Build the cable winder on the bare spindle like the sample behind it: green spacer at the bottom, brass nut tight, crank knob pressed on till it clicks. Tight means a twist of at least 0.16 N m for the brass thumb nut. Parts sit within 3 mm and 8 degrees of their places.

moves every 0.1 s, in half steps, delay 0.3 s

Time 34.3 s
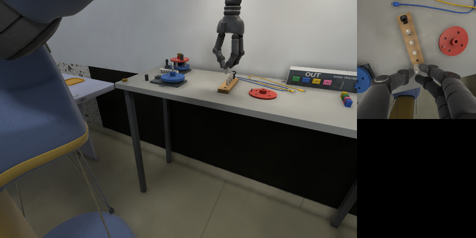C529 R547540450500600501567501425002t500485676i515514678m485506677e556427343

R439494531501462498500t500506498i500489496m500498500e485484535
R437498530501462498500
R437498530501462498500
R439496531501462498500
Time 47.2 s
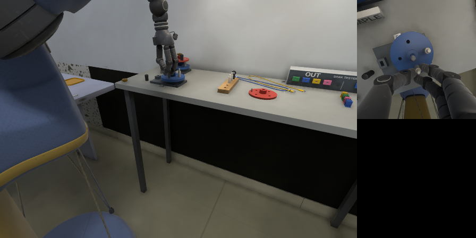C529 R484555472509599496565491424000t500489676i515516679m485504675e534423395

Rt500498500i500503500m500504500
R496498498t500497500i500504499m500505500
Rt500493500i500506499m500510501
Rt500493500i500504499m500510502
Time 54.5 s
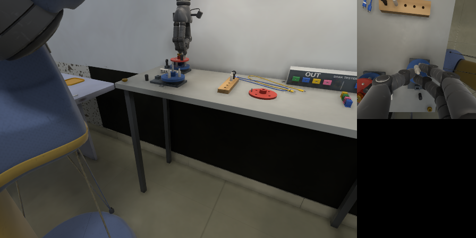C529 R501533482500600493450494414000t500487676i515514679m485503675e535415385

R446530514498520499500
R471548507
R488558502499504502500
R496564498
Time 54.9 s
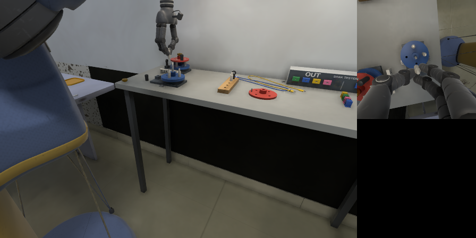C529 R483536487499600492432493427000t500487676i515514679m485503675e530418396

R498560499e513538514
R497538501e507522509
hold
hold
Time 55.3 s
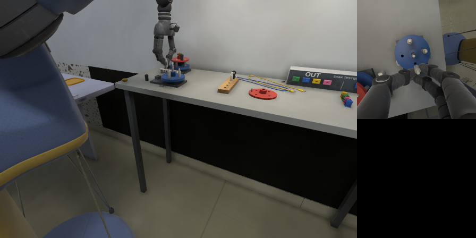C529 R481550487498600491430492429000t500487676i515514679m485503675e532428403

hold
R498498499i500486494
hold
hold
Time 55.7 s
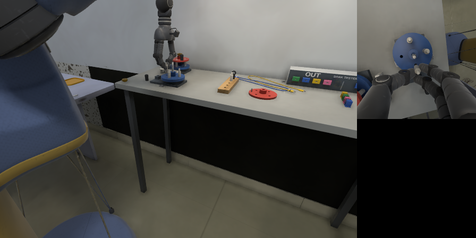C529 R481552487498600491430492429000t500487676i515514679m485503675e532428403

R498500499
hold
hold
hold
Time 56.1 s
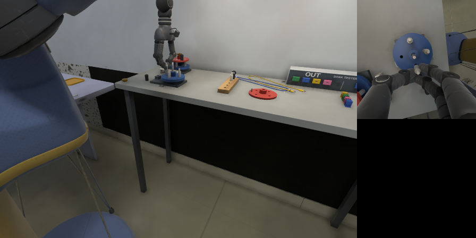C529 R481552487498600491430492429000t500487676i515514678m485503675e532428403

R497502501502500501500
R498506499
R498508499502500501500
R498508499
R496508498
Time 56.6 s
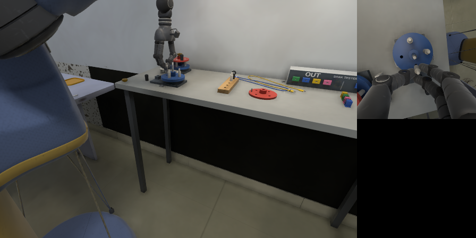C529 R481553487497600492430492429000t500487676i515514678m485503675e533429403

R496508498
hold
hold
hold
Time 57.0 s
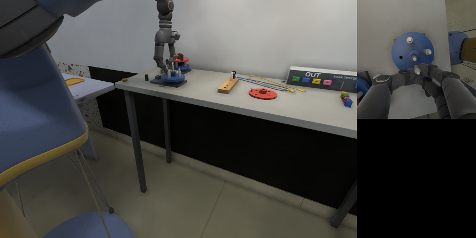C529 R481555487497600492430492429000t500487676i515514678m485503675e534430403

hold
R497504501t500505498i500489496
R497508501t500502500i500496499
R498506499t500499500i500501500m500501500
Rt500498500i500502500m500503500
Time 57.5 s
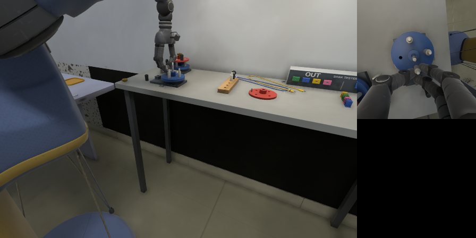C529 R481556487497600492430492429000t500487676i515514678m485503675e534431403

Rt500497499i500503499m500504500
Rt500496499i500504499m500505500
Rt500494500i500505499m500511502
Rt500496501i500502500m500512503
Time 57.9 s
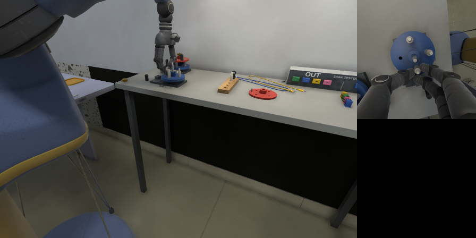C529 R482557487497600492430492429004t500485676i515517679m485505675e534432403

R497494501t500497501i500502500m500511502
R497474501m500507501
R498448499t500499500m500504501
R501424498500502500500t500499500e490458476
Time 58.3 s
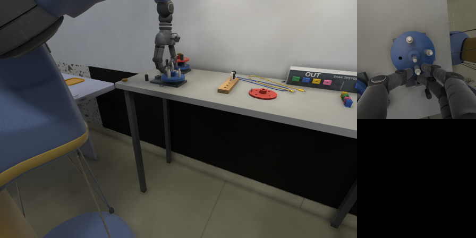C529 R482556487497600492430492429016t500479676i515520678m485516677e534432403

R507414499500504500500
R529428497500510500500
R555452493501518498500
R583482487501526498500
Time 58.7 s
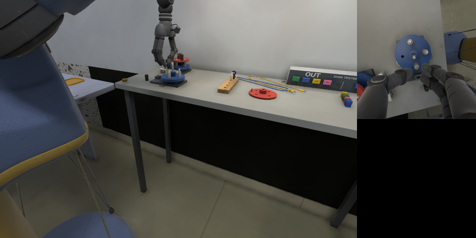C529 R482545487497600493429493430020t500479676i515521678m485520678e533426400

R600500484501532498500e537514453
R607510482502534496500e540518452
R609508483502534496500e537518453
R607508482502534496500
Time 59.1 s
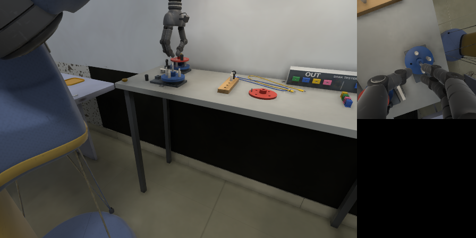C529 R496537485496600494420493441020t500478676i515521678m485520678e536422392

R609508483502536494500
R609508483502536494500
R609508483502534496500
R609508483502534496500e525520467
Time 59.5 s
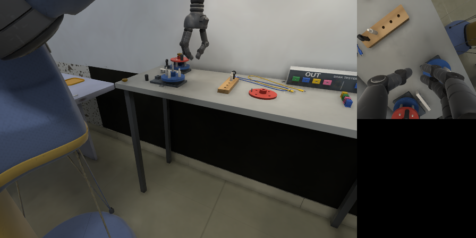C529 R522540481497600497406496466020t500478676i515521678m485520678e546427379

R607508482502534494500e521518470
R605508483502534494500e520520474
R598514483502532494500
R570528488502522496500
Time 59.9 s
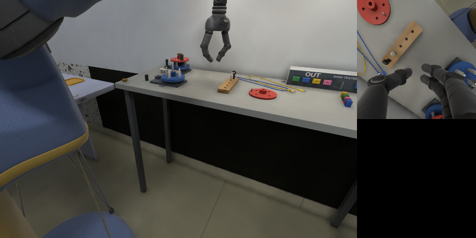C529 R546542478498600499401498490020t500478676i515521678m485520678e551431371

R537540494502512496500
R511532500
R498510499501502498500
hold
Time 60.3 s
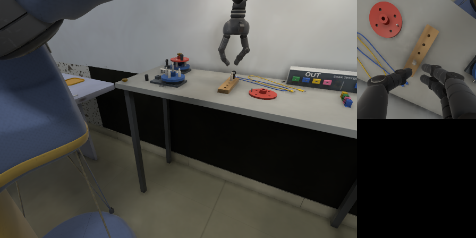C529 R562548475499600500400499507020t500478676i515521678m485520678e555437368

hold
hold
R497498501
R497498503
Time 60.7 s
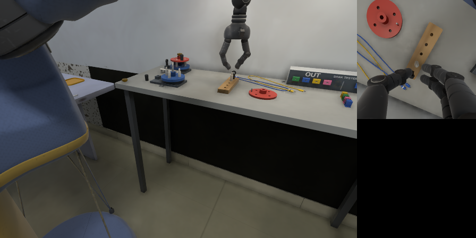C529 R562549475500600500400500508020t500478676i515521678m485520678e555438368

hold
hold
hold
R497514501
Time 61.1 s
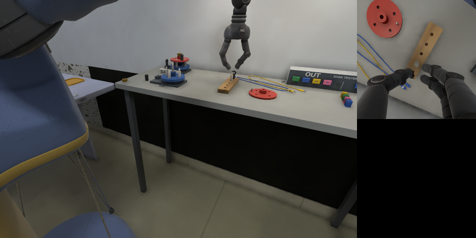C529 R562550475500600500400500508020t500478676i515521678m485520678e555438368

R499534502
R499546502
R497542501
R496530500e504518510
R496520498
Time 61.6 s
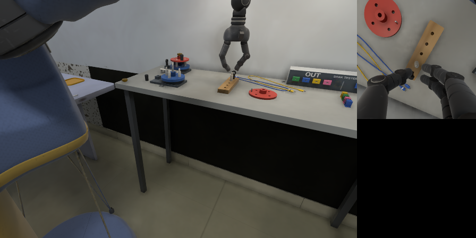C529 R562553476500600500400500508020t500478676i515521678m485520678e556440369

R496508500
hold
hold
hold
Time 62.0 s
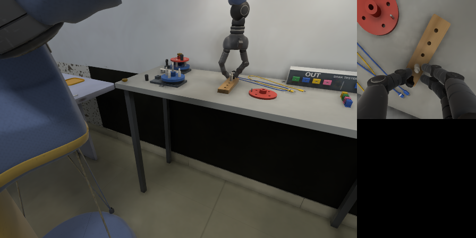C529 R562561476500600500400500508020t500478676i515521678m485520678e557444370

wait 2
R496496498
hold
R498496499
R498496499
hold
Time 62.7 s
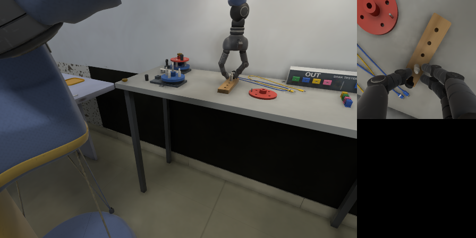C529 R562561476500600500400500508020t500478676i515521678m485520678e557444370

Rt500504500i500496500m500496500
Rt500505500i500495500m500495500
Rm500495500
Rt500505500i500495500m500495500
Rt500505500i500495500m500495500
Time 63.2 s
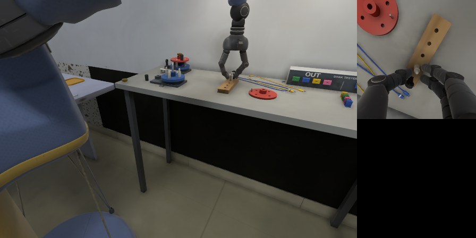C529 R562561476500600500400500508017t500480676i515520678m485519678e557443370

Ri500495500m500495500
Rt500499500i500500499m500494500
R498498499500502500500m500494500
Rt500505498i500495498m500498498
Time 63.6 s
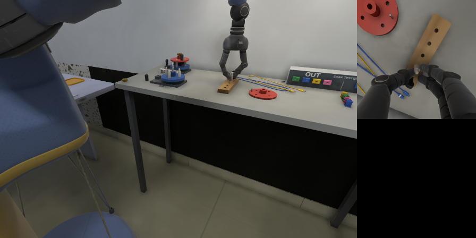C529 R562561476500600500400500508006t500485677i515515679m485512678e557443370

Rt500511496i500492498m500496497
R496494500t500514495i500489497m500495496
R496480500t500511496
R497462501500498500500i500487495m500497499
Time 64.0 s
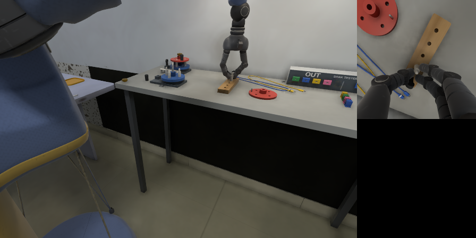C529 R562561475500600500400500509002t500486676i515515678m485507677e557444370

R497436501
R497416501
R493408501e478454500
R484414502498504499500e469440506
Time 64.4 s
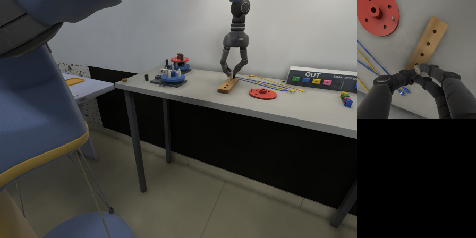C529 R562554476500600501400500508000t500489676i515516679m485504675e556440368

R466428508497508501500e464438513
R447446512499512502500e472458514
R423470518498516504500
R408484522498520504500
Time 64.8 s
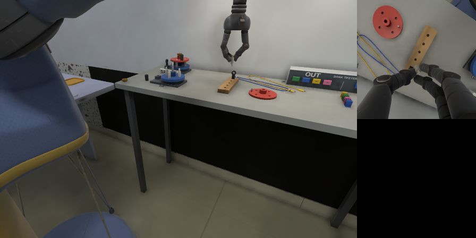C529 R560538476500600500400500510000t500489676i515516679m485504675e553432368

R399492524498524504500e483490530
R392496524498524504500e475478533
R390496523500524506500e480486533
R390496523500524506500
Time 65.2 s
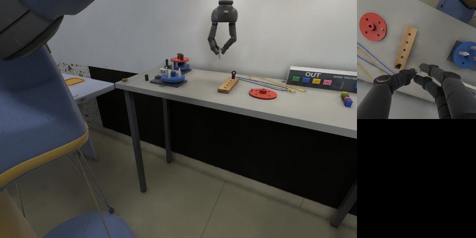C529 R544533480498600500402498522000t500489676i515516679m485504675e548426371

R395498523500524506500
R394500525500524504500
R396500526500524504500e490516539
R399502523500522506500e487514540
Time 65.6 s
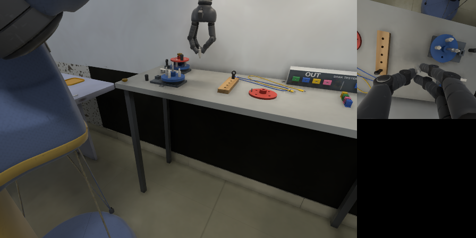C529 R519533485495600500409495541000t500489676i515516679m485504675e543423379

R419514518498516506500
R445530512498512504500
R472548505
R489558500502502501500
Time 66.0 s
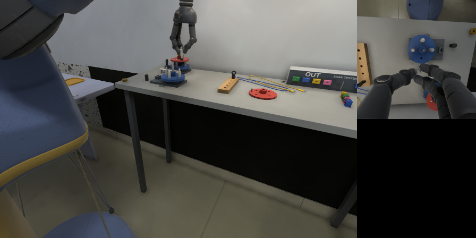C529 R499534490492600500416493554000t500489676i515516679m485504675e540425387

R496562498
R498560499t500507497i500486495e514538513
R496536500
R496512500
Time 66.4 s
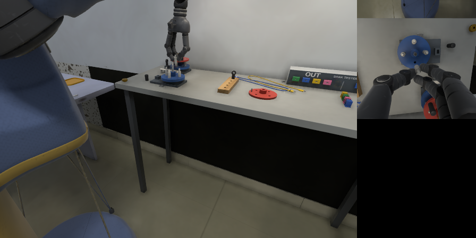C529 R496546491491600501418493557000t500489676i515516679m485504675e543433391

hold
hold
R501502498
R503508499
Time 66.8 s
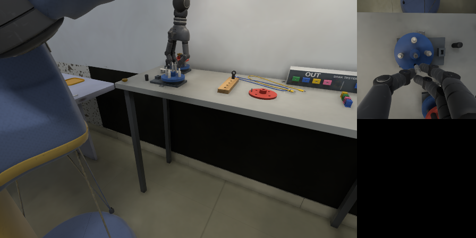C529 R496551491491600501418492557000t500488676i515516679m485503675e543435392

R500510500499500502500
R499508502
R498508499
R496510498
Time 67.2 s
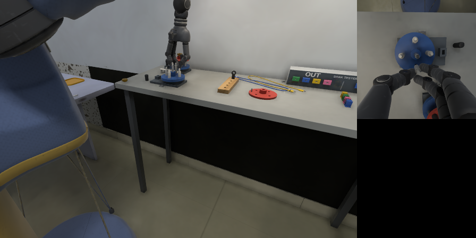C529 R496553491491600501418492557000t500488676i515516679m485503675e544436392

hold
hold
hold
R497502501t500506498i500489496
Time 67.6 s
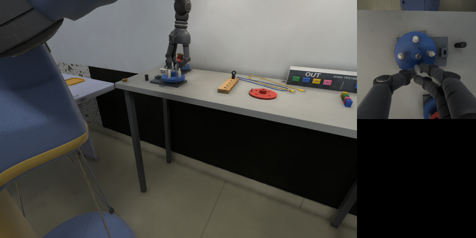C529 R496555491490600500418492557000t500488676i515516679m485503675e545438392

R497508501t500502499i500496499
Rt500499500i500501500m500501500
Rt500498500i500502500m500503500
Rt500497500i500503500m500504501
Rt500496500i500504500m500505501
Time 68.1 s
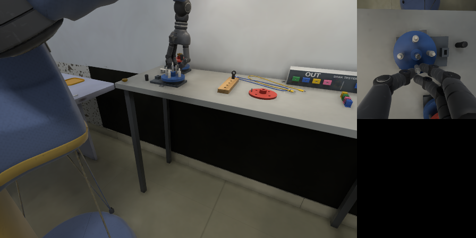C529 R496556491490600500418492557000t500488676i515516679m485503675e545439393

Rt500493500i500505499m500511502
R498498499t500495500i500502499m500511502
Ri500499499m500509501
Rt500499500m500505501
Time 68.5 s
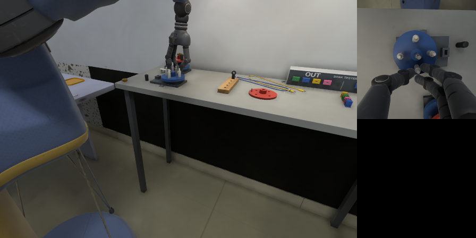C529 R496556491490600501418492557007t500484676i515520679m485508676e545439393

Rm500503501
hold
hold
R498474499
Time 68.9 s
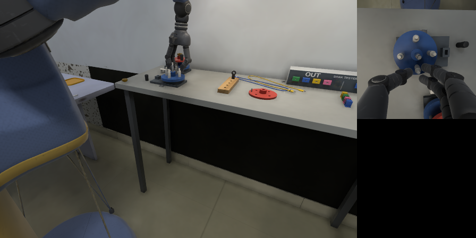C529 R497556491490600501418492557017t500480676i515520678m485518678e545439393

R498448499e491472490
R500422500e485456483
R504414500500496500500e484454482
R525428497500488500500
R547452496500480500500
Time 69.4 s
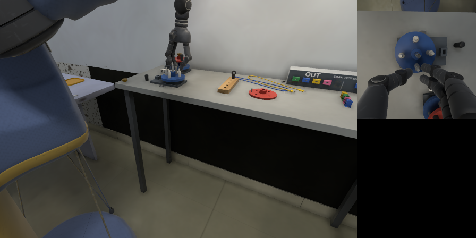C529 R497550491490600501418492557017t500480676i515520678m485519678e543433390

R572482494500472500500
R587498493500466500500
R594508492500462500500e503494488
R595508490500460500500
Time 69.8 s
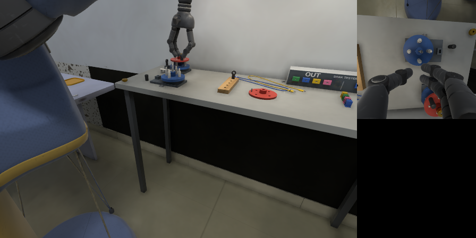C529 R504537490490600500413491548017t500480676i515520678m485519678e542427385

R593508489501462498500
R593508491501462498500
R594508492501460498500
R595508490500460500500e493496512
